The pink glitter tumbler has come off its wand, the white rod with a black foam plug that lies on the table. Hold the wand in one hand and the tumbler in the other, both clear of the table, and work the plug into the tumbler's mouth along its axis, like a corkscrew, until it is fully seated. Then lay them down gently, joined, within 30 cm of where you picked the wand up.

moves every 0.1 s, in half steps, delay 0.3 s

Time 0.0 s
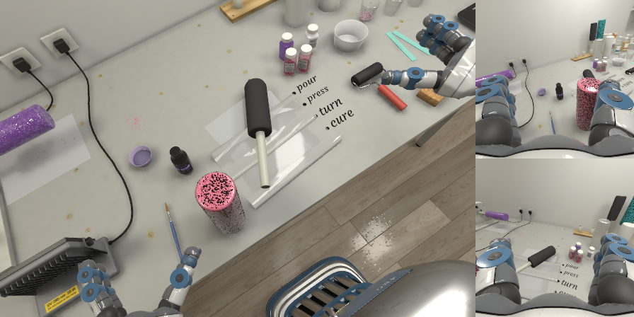C564 R568596345423507564564502577115t500428616i515570617m485570617e626519292 L456603258484507598598508516115t500572616i515429617m485429617e472527178

hold
L504502505497502500500
L510508510493506500500
L517512520487510499500
L520518528482512498500
L525522534479516498500
L528524536478518496500
L528524536476518498500
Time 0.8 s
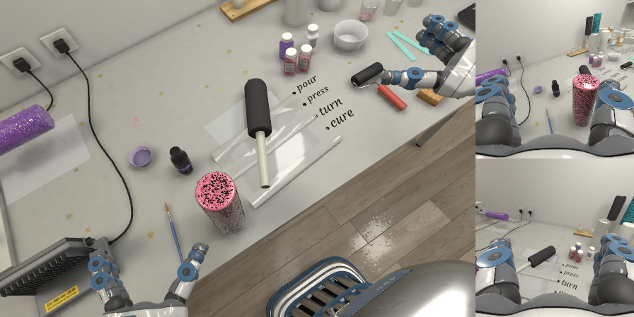C564 R568596345423507564564502577115t500428616i515570617m485570617e626519292 L460606262491516598599508508115t500572616i515429617m485429617e472525180

L528524536476518498500
L530526538475518496500
L530526538475518496500
L527522535477516499500
L524518530480514500500
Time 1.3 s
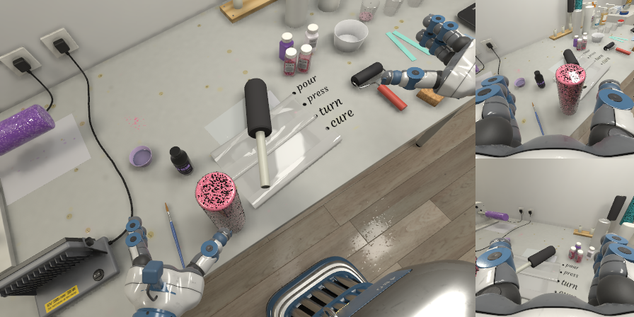C564 R568596345423507564564502577115t500428616i515570617m485570617e626519292 L467612272507535593599505491115t500572616i515429617m485429617e473524185

L518514522484510499500
L511510515490506500500
L506506508494504499500
hold
hold
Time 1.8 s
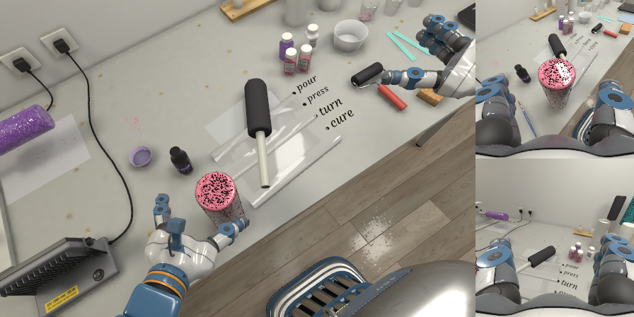C564 R568596345423507564564502577115t500428616i515570617m485570617e626519292 L473618280519552583597501477115t500572616i515429617m485429617e471525193

L502498499
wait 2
Re516504498 L500500500
Re529508496
Re532508497
Re532510497
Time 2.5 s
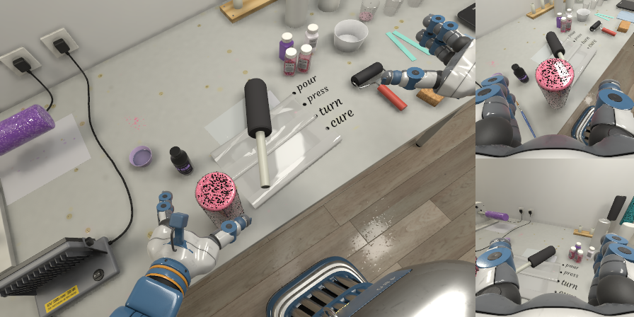C564 R568596345423507564564502577115t500428616i515570617m485570617e627519292 L473618281520553582597500476115t500572616i515429617m485429617e471525193

Re532510497
Re532512497
Re532512497
Re534514495
R499500498500498500500t500502500i500497500m500497500e530514498 L500502500t500498500i500504500m500504500
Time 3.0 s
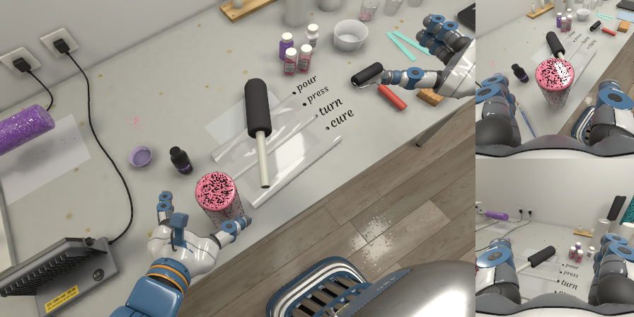C564 R568596345423507564564502577115t500428616i515570617m485570617e636522291 L473618281520553582597500476115t500572616i515429617m485429617e471525193

R490508503496494498500t500509500i500491500m500491500e517512503 L502514506t500495500i500505500m500505500
R479518505491490494500t500512500i500488500m500488500 L503530515t500495500i500505500m500505500
R471526501486484491500t500511499i500489499m500489499 L505544524t500495500i500504500m500504500
R465532493482480488500t500510499i500490499m500490499 L505552528t500495500i500504500m500504500
R465538486478480486500t500504500i500501500m500501500 L507556527t500495500i500504500m500504500
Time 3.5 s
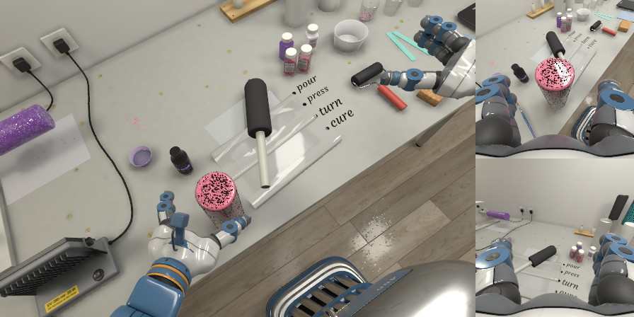C564 R566598345422509561562502579110t500433617i515565618m485565618e642526292 L474620282520553583597500476113t500569616i515434618m485434618e468528195

R463540482477480485500t500506501i500495501m500495501 L509556526t500496500i500504500m500504500
R461540484479480481500t500502500i500497500m500497500 L506550525t500496500i500504500m500504500
R461542486479480478500t500504500 L506544523t500496500i500504500m500504500
R461542486481482477500i500497499m500497499 L506536518t500496500i500504500m500504500
R461544486482482476500t500503500i500498500m500498500 L503528515t500496500i500504500m500504500
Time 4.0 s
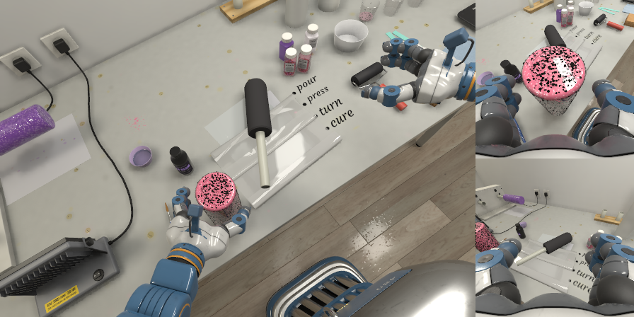C564 R556608342414530542547512587089t500444616i515556618m485556618e638528296 L476635289520553582597500476100t500562616i515439618m485439618e459543204

R459544488485484472500t500512500i500491500m500491500 L503520510t500496500i500504500m500504500
R459546488488486469500t500503500i500497500m500497500e471518528 L502512506t500496500i500504500m500504500
R457546489491490467500t500509500i500492500m500492500e463520531 Lt500496500i500504500m500504500
R456548490493492466500t500495500i500502500m500502500e445514530 L500500500t500496500i500504500m500504500
R453550489497496465500i500503500m500503500e448526535 Lt500496500i500504500m500504500
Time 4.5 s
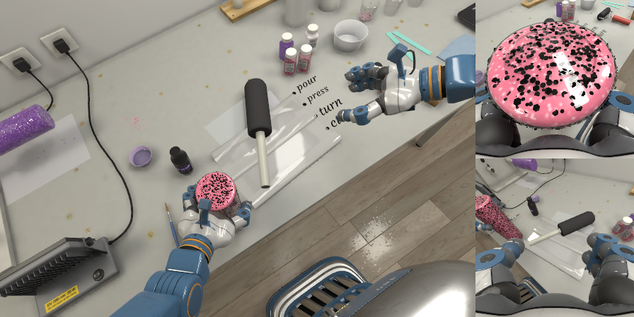C564 R546619339418553523536517592080t500449616i515551617m485551617e633531301 L477643294520553582597500476091t500557616i515444618m485444618e457549209

R451552491500502466500e448538537 Lt500496500i500504500m500504500
R450552492504506468500e442542536 Lt500496500i500504500m500504500
R447550494509512471500 Lt500501500i500504500m500504500
R442546495514520478500 Li500504500m500499500
R442544495518526484500 Li500501500m500499500
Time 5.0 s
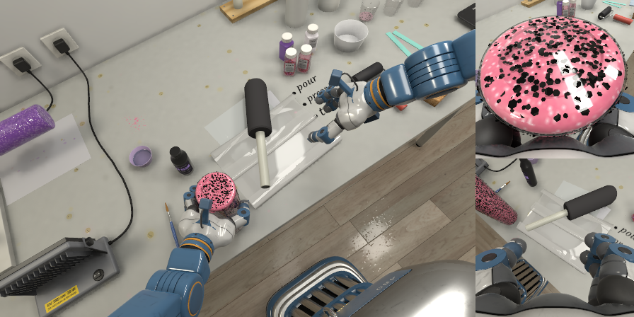C564 R531635337441579516537509593078t500449616i515550618m485550618e617541313 L477644294520553582597500476080t500552616i515450618m485449618e457550209

R448536496520530493500 Lt500492500i500504500m500505500
R454530494517530500500 Lt500484499i500511499m500512499
R459524495515532507500 Lt500477497i500517498m500518498
R465520496514532509500
R471516494514530512500e457554506 Lt500478496i500518497m500518498
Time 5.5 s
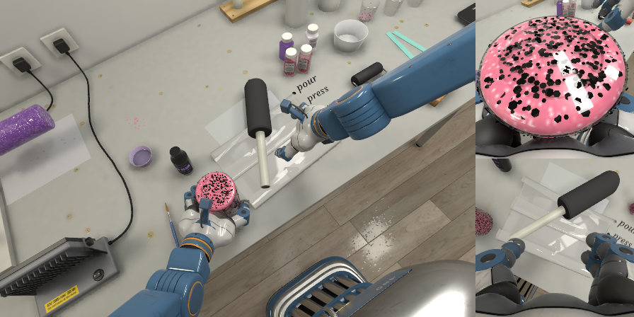C564 R517646335459584536554491584080t500448616i515550617m485550617e602554320 L476644294520553582597500476079t500552616i515452618m485450618e457550209

R475512493513530515500e460550502
R480510492512530516500e459542498
R483510493511530515500e463542497
R484506492511530515500
R487504492509530516500
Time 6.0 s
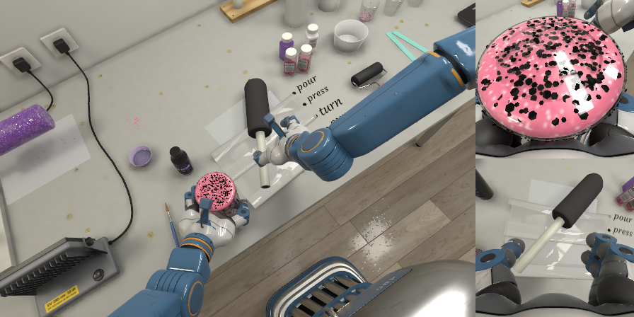C564 R507652334466573560579488560080t500448616i515550617m485550617e586571321 L477644294520553582597500476075t500549616i515453617m485451617e457550209

R491502491508526514500
R494502492507522513500
R497500492504516509500
R499498496505512506500
R499500498
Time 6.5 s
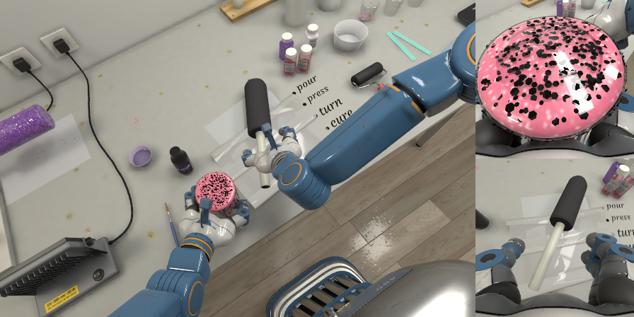C564 R503653332474564572593496537080t500448616i515550617m485550617e578578320 L476644294520553582597500476075t500549616i515453617m485451617e457550209

hold
hold
hold
hold
hold
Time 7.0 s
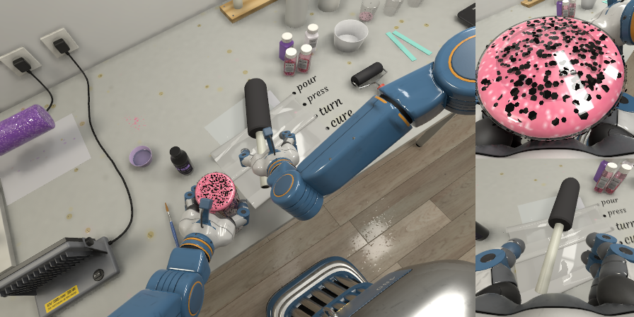C564 R503654331477560577596500529080t500448616i515550617m485550617e575581319 L476644294520553582597500476075t500549616i515453617m485451617e457550209

L500498497
hold
L502498499
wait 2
Rt500501500i500498500m500498500 L499482498
Rt500504500i500495500m500495500 L496466498500498497500
R502498499 L484454499504494492500
R502500499500502500500i500495500m500495500 L473448497508488487500
R497512502500506500500t500504500i500495500m500495500 L462450498510482480500
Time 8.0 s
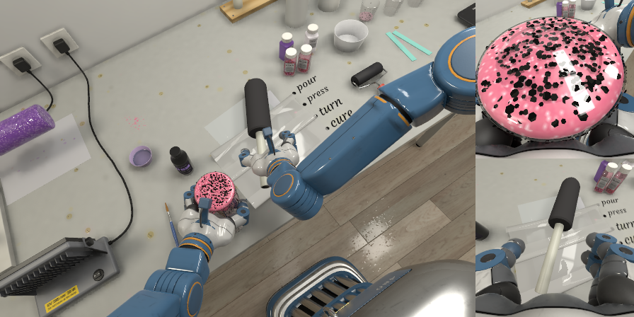C564 R503654331477560577596500529078t500449616i515549617m485549617e575581319 L476641294520553583597499477075t500549616i515453617m484451617e457547208

R492526506500510500500t500504500i500495500m500495500 L456458497512478476500
R493540510500516500500t500504500i500495500m500495500 L453468497511478475500
R492550513500522500500t500504500i500495500m500495500 L456472497511478475500
R495554514500524500500t500504500i500495500m500495500 L459478498509478474500
R497554512500524500500t500505500i500495500m500495500e475554479 L460482499509478474500
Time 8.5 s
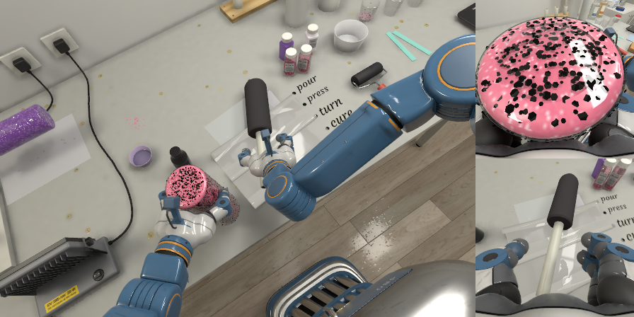C564 R501659333484560578598500521066t500454616i515543617m485543617e571586317 L465629293514542590598482493075t500549616i515453617m484451617e458544199

R498550511500522500500t500505500i500495500m500495500 L462486498507478473500
R500544510500518500500t500505500i500495500m500495500 L466490497506478471500
R501534509501510502500t500506500i500495500m500495500 L468494496506480471500
R502528506501504502500t500506500i500495500m500495500 L469498498506480471500
R501520504t500506500i500495500m500495500 L472500498503480470500
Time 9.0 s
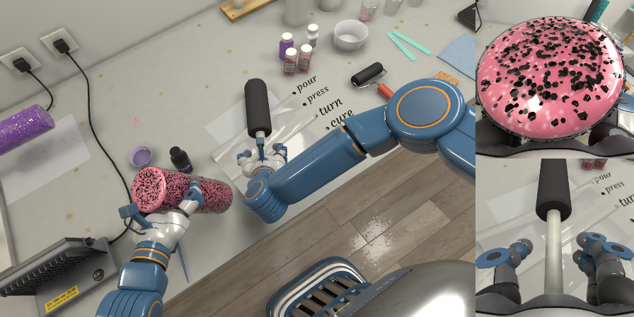C564 R500674337501560580600500499054t500460616i515536618m485536618e563600311 L454625293504532594589456511075t500549616i515453617m484451617e457546194

R500512503t500506500i500495500m500495500 L474502499503482470500
R501506502t500506500i500495500m500495500 L476504498502484469500
Rt500506500i500495500m500495500 L478506496502484469500
Rt500506500i500494500m500494500 L479506498501484470500
Rt500506500i500494500m500494500 L482508498499484468500
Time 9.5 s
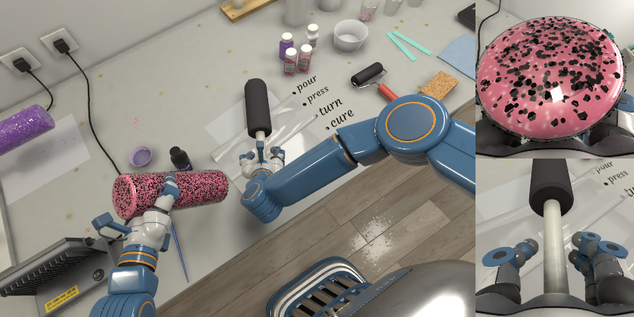C564 R500679338502560580600500497041t500467616i515531618m485531618e562603309 L447626293497529596572434523074t500549616i515453617m484451617e455550192

Rt500507500i500494500m500494500 L483510497498486467500
Rt500507500i500494500m500494500 L483508497498488467500
Rt500507500i500494500m500494500 L484508499498488467500
Rt500507499i500494499m500494499 L489508498497490465500
Rt500501499i500499499m500494499 L490508500497490465500
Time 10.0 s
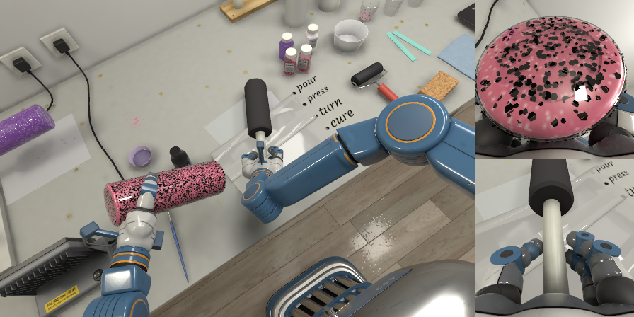C564 R500679338502560580600500497024t500476617i515523618m485523618e562603309 L441629293492532594541415532074t500549616i515453617m485451617e454554189

Rm500494500 L492508499497492468500
Rm500495500 L497506500497496475500e493532473
Rm500494502 L506508501496498481500e489570447
Rm500493502 L508506504498500484500e489632417
Rm500492501e500498500 L492496496501496487500e503648414
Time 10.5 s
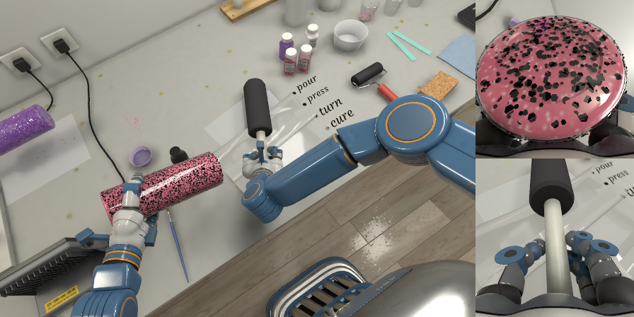C564 R500679338502560580600500497018t500478616i516522618m485516618e562603309 L438631293495537593511408538074t500549616i515453617m485451617e452560186

L483492490502494489500e512610445
Rt500506497i500496498m500494496 L495496496499496481500e511578475
Rt500514493i500490496m500488492 L501500502498498470500e509562491
Rt500520488i500486493m501484488 L500500500497498468500
Ri500486492 L502500499497500472500
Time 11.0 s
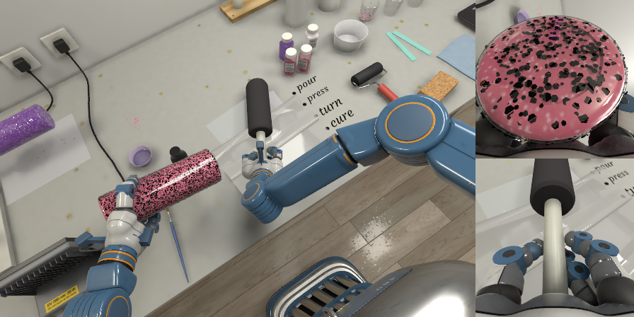C564 R500679338502560580600500498017t500477617i515521617m484511621e562603309 L437632292498540592496408540074t500549616i515453617m485451617e453590169

L500498500499500478500
Ri499486493m501490493 L500498500499500486500e500504503
L502498499500500493500
hold
hold
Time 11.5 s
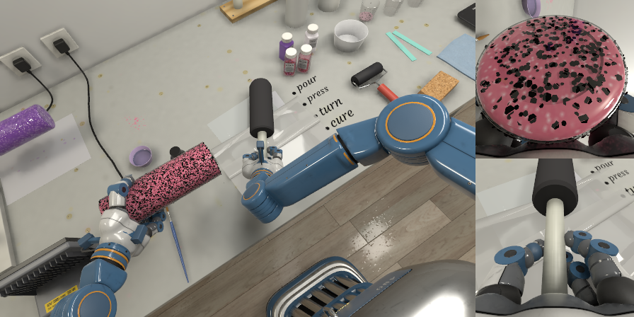C564 R500679338502560580600500498010t500480615i516520616m484505616e562603309 L437633292507542591474413542074t500549616i516453617m485451617e453597170

hold
hold
L502498499499500498500
R502496499
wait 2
R502482499
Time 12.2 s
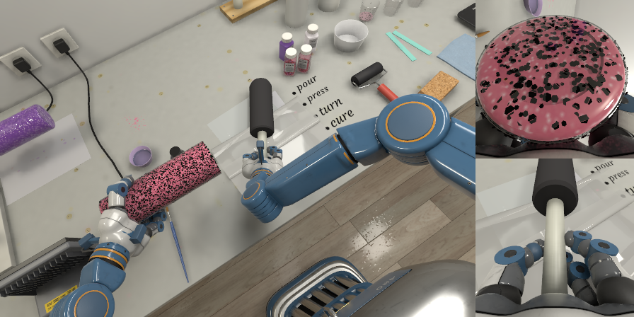C564 R500679338502560580600500497010t500480615i516520616m484505616e562603309 L437633292508542590473414542074t500549616i516453617m485451617e453596170

R502464499502498499500
R506448501502492499500
R511434505500484500500
R517430510502474499500e550442535
R524436512503466498500
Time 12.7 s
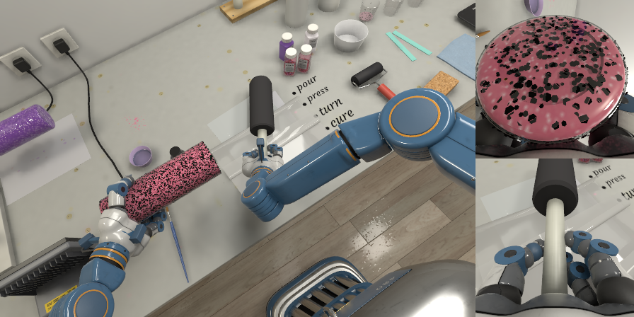C564 R501673338501560580600500499010t500480615i516520616m483505616e564598312 L437633293508542590473414543074t500549616i516453617m485451617e453596170

R527444513502464496500
R528452515501464494500
R528456515504464495500
R528460515505464494500
R528462515507464493500
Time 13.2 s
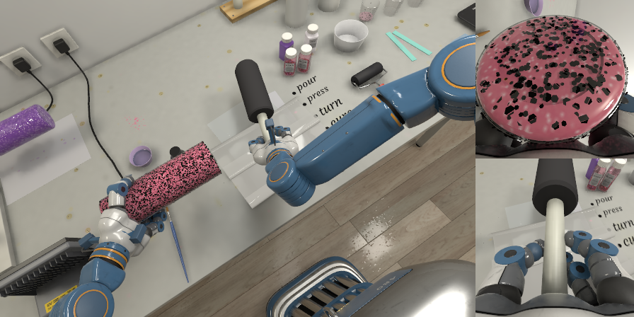C564 R506656341480561577596497528010t500480615i516520616m483505616e581580321 L437633293508542590473414543074t500549616i516453617m485451617e453596170

R528464515507464493500
R529468516509466491500
R531470515509466491500e559460497
R528472515511466492500
R529474516511466492500
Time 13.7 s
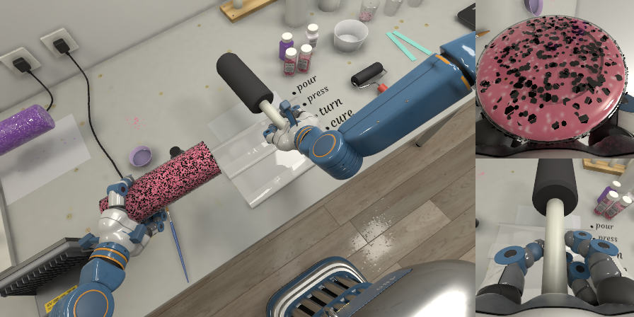C564 R514646345458559569580488559010t500480615i516520616m483505616e597565322 L437633292508542590473414542074t500549616i516453617m485451617e453596170

R529476516514466492500
R529478516514468492500
R528482515517468493500
R528482515518468494500
R528484515518470494500
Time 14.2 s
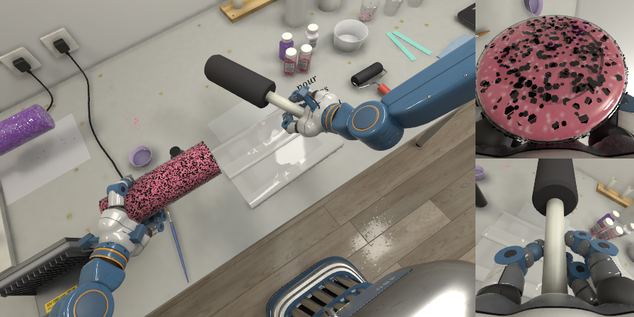C564 R522639350443557559555474579010t500480615i516520616m483505616e611555320 L437633292508542590473414542074t500549616i516453617m485451617e453596170

R525486514521470495500
R525488514524470495500
R525488514523472498500
R524490512523474498500
R521492509524474500500
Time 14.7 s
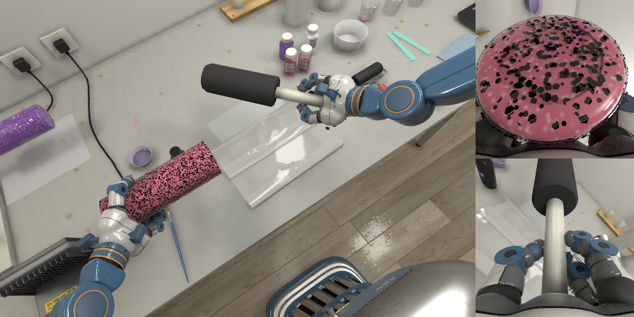C564 R529635354430552549527456586010t500480615i516520616m483505616e624554318 L437633292508542590473414542074t500549616i516453617m485451617e453596170

R519492509526474501500
R517492510527474503500
R516494508528474505500
R515496507531476505500
R514496505529478506500
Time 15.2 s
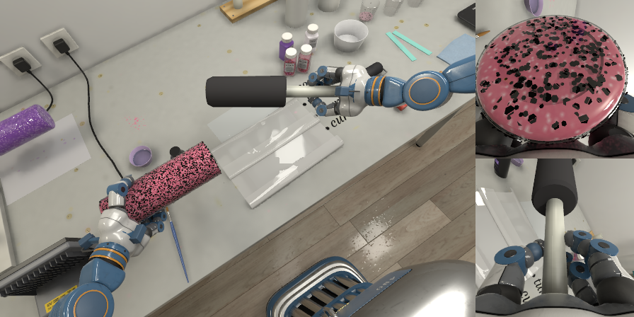C564 R535633358420543541505436577010t500480615i517520616m483505616e638563316 L437633292508542590473414542074t500549616i516453617m485451617e453596170

R510496503529478509500
R510496503531480509500e552698443
R512496506531482509500e523696432
R508496504531482512500e491670435
R502496499532482514500i497487493e469640443 L499498498
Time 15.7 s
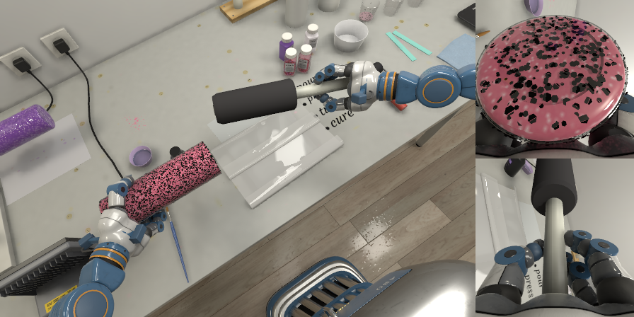C564 R538633359411531532493419558010t500480615i517520616m484505616e652587311 L437633292508542590473414542074t500549616i516453617m485451617e453596170

R499498496532484514500
R498498497531484515500e461576466
R496498495530486518500e463552480
R494498495530488518500e467540485
R491500494532488517500i496488494e466534490
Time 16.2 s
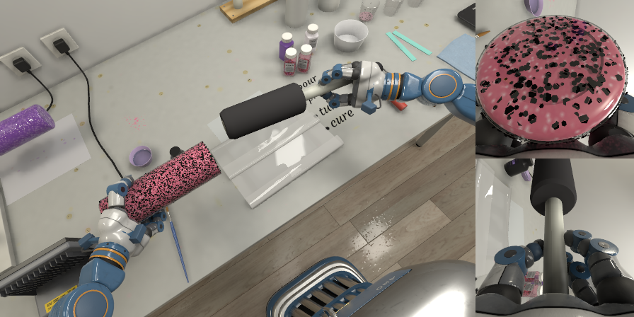C564 R540633360403512523495404527010t500480615i517519616m484505616e648632294 L437633292508542590473414543074t500549616i516453617m485451617e453596170

R490500493532490517500e465528493
R490498493531492519500e467522495
R489498491530492521500e467518499
R490500493527494517500e472514503
R491500494523498515500e481506504
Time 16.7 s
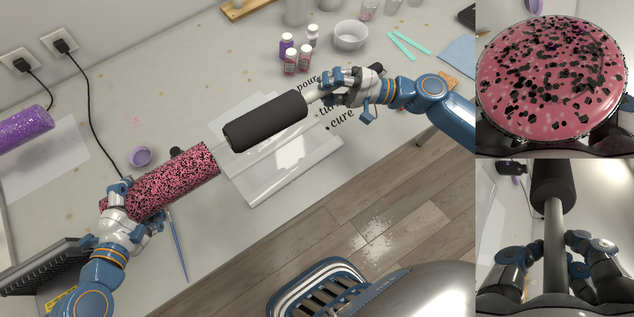C564 R538633359401491512509400497010t500480615i517519616m484505616e639641291 L437633292508542590473414542074t500549616i516453617m485451617e453596170

R491498494517498513500e486500505
R494498495510500507500e491500504
R498498497504500505500
Ri495488494m502490493
hold
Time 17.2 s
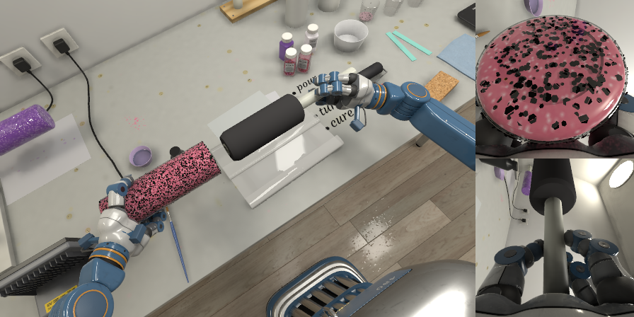C564 R535633357403476504523406477010t500480615i518519616m484505616e634642293 L437633292508542590473414542074t500549616i516453617m485451617e453596170

hold
R498498497 L503498500
R492498496501502502500e504496505 L504498502
R488498494 L507496503e497484502
R486498491 L508496504e495478506
R487498489i494488494e502498503 L508496504e496482505
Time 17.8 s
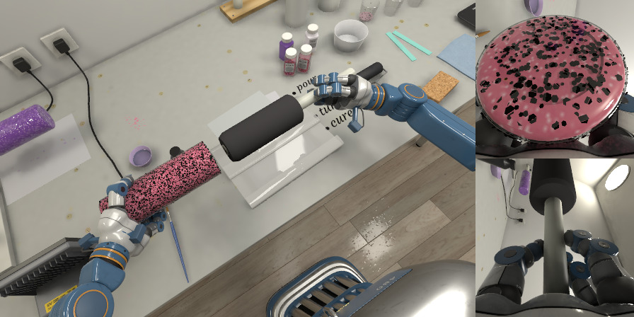C564 R534633357403474504524406475010t500480615i517519616m484505616e634642293 L437633293508542590473414542074t500549616i516453617m485451617e453596170

R490500493e504494505 L507500503e498486504
R491498494e504492505 L504496502
R491498494497500500500 L506498501
R493498493 L506498501
R493498493496500498500e508490504 L506496501e498486504
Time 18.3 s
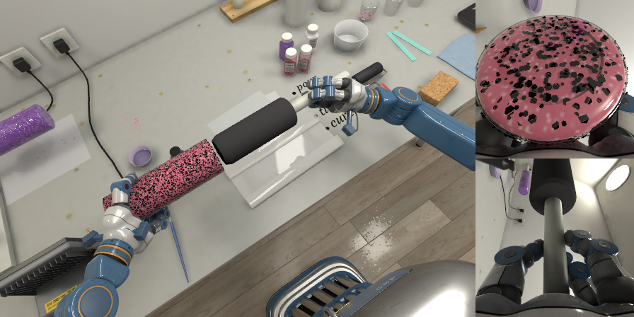C564 R531633355404474504524406475010t500480615i517519616m484505616e634641294 L438633294507542590473413542074t500549616i516453617m485451617e452591172

R493500493492500496500e515482511 L506496501503500500500t500479496i498518497m499518497e498488504
R493500493487500492500e519478513 L507498503504500502500
R493500493483500490500e522470516 L507500503504500502500
R491500494480500490500i493488494m503490493e522462521 L507498503504500502500
R490500493475500486500 L507498503507500503500
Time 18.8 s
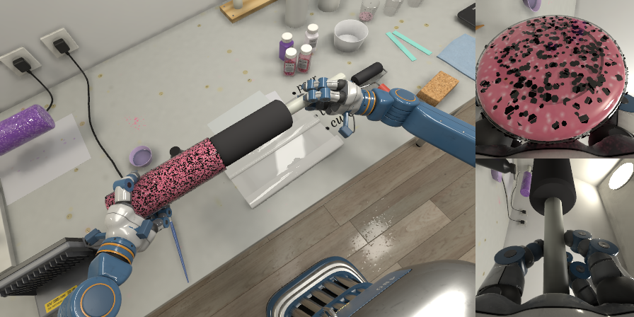C564 R528633353403478505521404479010t500480615i517519616m484505616e637637297 L440633295507541591474413542074t500549616i515453617m485451617e452589173

R489500491470500482500 L507498503508500504500
R489500491467500482500 L507496503508500504500
R487500489467500482500 L508496504507500503500
R487500489469500481500 L508498504507500503500
R489500491469500481500 L510498503506500505500
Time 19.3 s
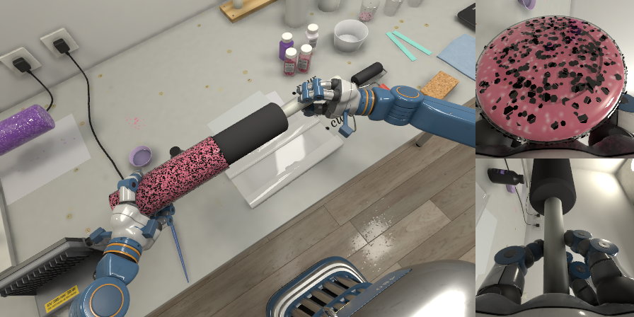C564 R526633352401494509506400502010t500480615i517519616m484505616e643623304 L441633296506537593476410537074t500549616i515453617m485451617e452592172

R489500491469500481500 L510498503508500504500
R487500489467500482500 L511498505508500504500
R486500491466500480500 L511498505508500504500
R486498491468498479500 L509498506508502504500
R486498488469498481500t501517489i492488494m502490493 L508498504508502504500
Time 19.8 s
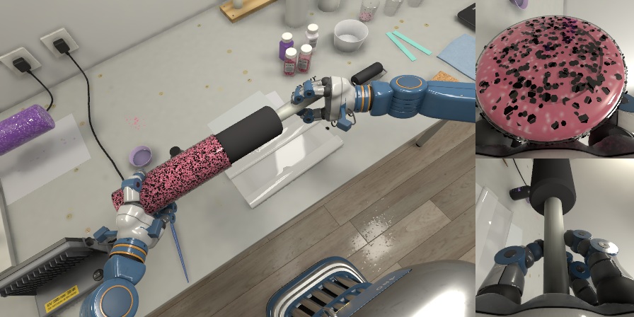C564 R523634350401513509490405529010t500480615i517519616m484505616e644608311 L443633296504532595479408532074t500549616i515453617m485451617e453595171

R486500488467500482500 L510498503508500504500
R486500488466500480500 L511496505508500504500
R486500488468498479500 L512498506508500504500
R483498487469498481500 L512498506508500504500
R485498486467498482500 L514498505508502504500
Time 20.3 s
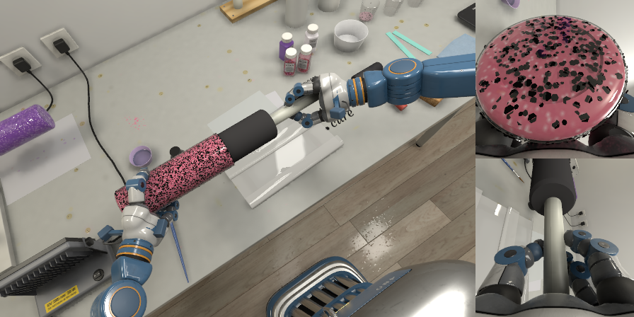C564 R520634348406533501473421556009t500480615i517519616m484505616e637586319 L444633297503526596483405526074t500549616i515453617m485451617e454601170

R485498486466498480500 L514496505510502503500
R485498486468500479500 L512498506510502503500
R482498486468500479500t501517490i491489495 L512498506508500504500
R481498484466498480500 L515498507508500504500
R480498482466498480500 L519496509508502504500
